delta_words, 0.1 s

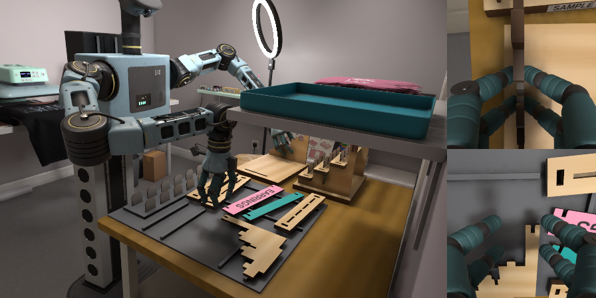R 1 385 755, 0 100 0, 56 0 83, 39, tips 18 -28 131, 19 28 131, -19 28 131, -19 -28 131. L 297 414 1257, 41 85 -33, -64 2 -76, 0, tips 19 6 130, 19 -8 131, -19 -8 131, -19 7 130. Base. Camera 470, 2 31 95, 100 -5 0

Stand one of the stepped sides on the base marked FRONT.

R right 2 tipaway 0 open 1t500499500i500500500m500501500r500500500 L left 1 down 13 away 1 tipaway 0t500470478i500543462m500543462r500460464 B500500500
